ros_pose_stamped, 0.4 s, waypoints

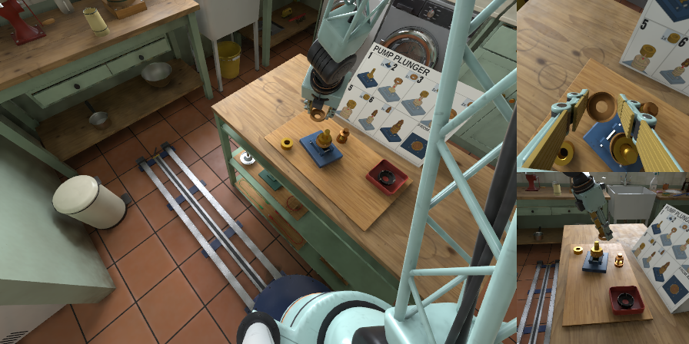R 712 256 953, 44 -2 -90, -5 -100 0, 57. Camera 42 235 1578, 46 19 -87, 38 -93 0
pose: {position: {x: 0.7116, y: 0.2563, z: 0.9527}, orientation: {x: 0.974, y: -0.027, z: 0.227, w: 0.004}}
gripper: {position: 0.0568}

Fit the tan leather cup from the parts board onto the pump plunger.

pose: {position: {x: 0.6534, y: 0.2169, z: 1.0012}, orientation: {x: 0.965, y: -0.135, z: 0.222, w: 0.035}}
gripper: {position: 0.0455}
